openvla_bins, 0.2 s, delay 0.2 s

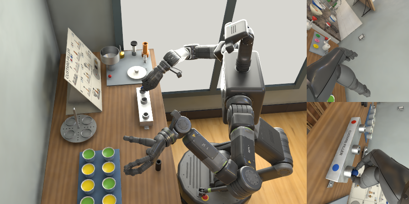R -55 -79 1743, -73 35 59, -20 72 -67, 8, tips 16 30 125, 16 61 126, 7 45 65, -10 42 57, -22 41 52. L -88 170 1070, -100 4 -9, -9 -75 65, 96, tips 15 12 123, 21 -106 124, 4 -106 125, -13 -107 122, -28 -104 102. Base. Camera 1302, 1 -68 -73

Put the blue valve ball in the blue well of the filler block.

128 126 127 128 129 129 25 128 129 128 128 127 128 128 128 128 128 128 128 128 128 128 128 128 128 128 128 128 255 128 128 128 128 128 128 128 128 128 128 128 128 128 128 128 128 128 128
